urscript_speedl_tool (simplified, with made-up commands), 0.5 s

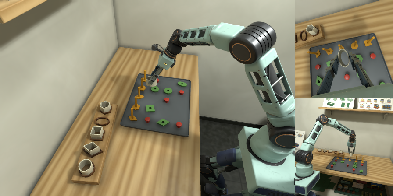R 33 630 776, -44 89 6, 15 1 99, 37. Base. Camera 1606, 1 71 70, 100 -1 0

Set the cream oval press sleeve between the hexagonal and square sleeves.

speedl(in_tool([0.130, -0.181, 0.045, 0.02, -0.01, -0.05]), a=5)
rq_move(203)
set_base([0.000, 0.000, 0.000])
